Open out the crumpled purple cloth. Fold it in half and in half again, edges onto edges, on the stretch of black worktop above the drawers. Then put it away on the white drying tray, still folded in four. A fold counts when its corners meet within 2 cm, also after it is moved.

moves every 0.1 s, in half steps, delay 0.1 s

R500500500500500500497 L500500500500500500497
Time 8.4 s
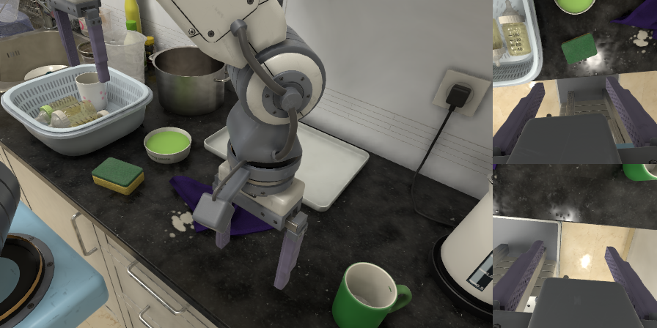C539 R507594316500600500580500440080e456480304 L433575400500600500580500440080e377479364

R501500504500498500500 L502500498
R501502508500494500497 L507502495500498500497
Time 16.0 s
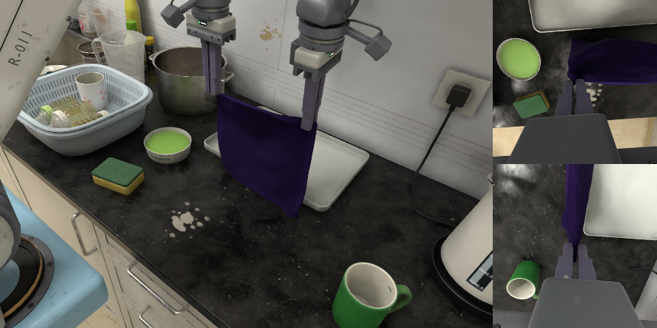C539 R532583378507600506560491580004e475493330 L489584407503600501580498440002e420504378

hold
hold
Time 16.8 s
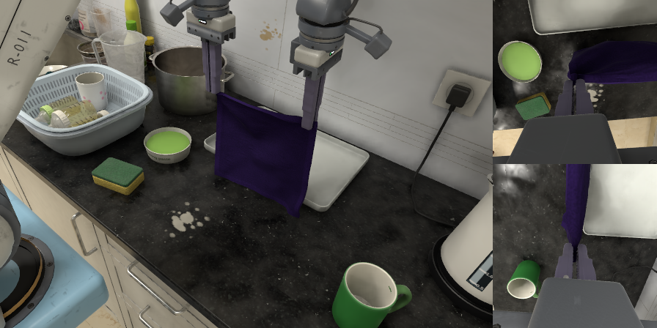C539 R532582378507600506560491580004e475493330 L489584407504600501580498439002e420504378

hold
hold
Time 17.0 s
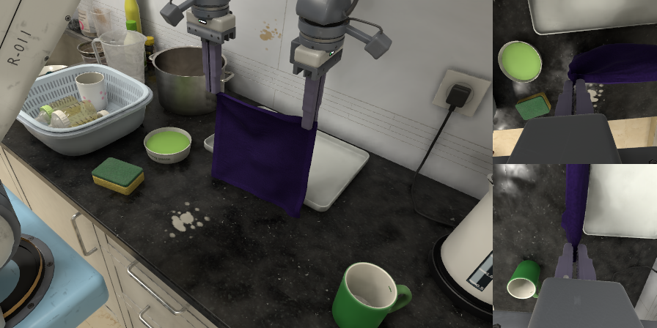C539 R532582378507600506560491580004e475493330 L489584407504600501580498439002e420504378

hold
hold
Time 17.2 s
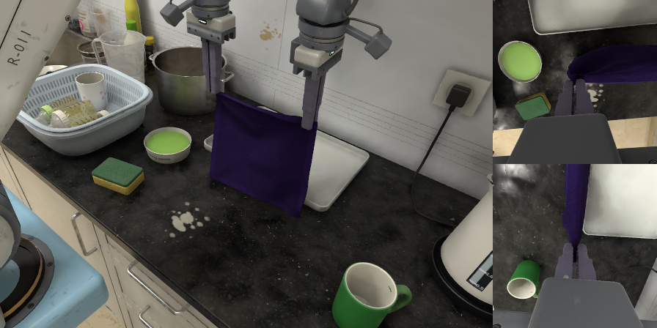C539 R532582378507600506560491580004e475493330 L489584407504600501580498439002e420504378

hold
hold
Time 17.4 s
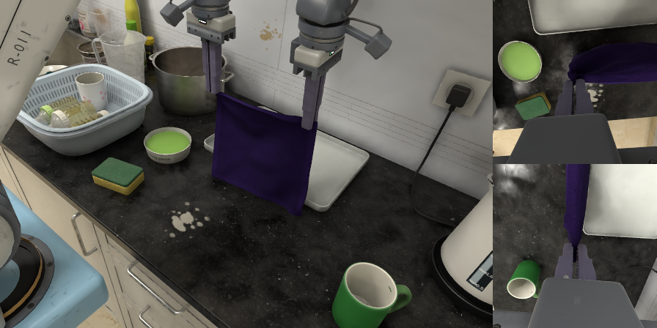C539 R532582378507600506560491580004e475493330 L489584407504600501580498439002e420504378

hold
hold
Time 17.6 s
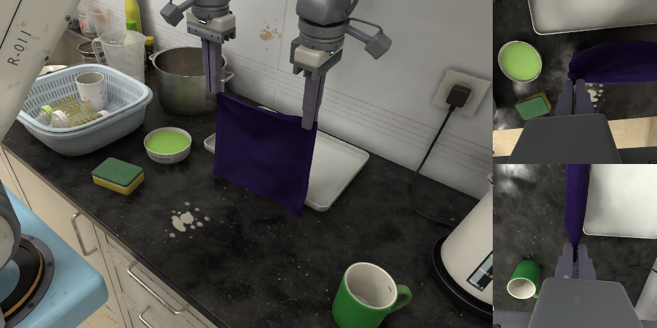C539 R532582378507600506560491580004e475493330 L489584407504600501580498439002e420504378

hold
hold
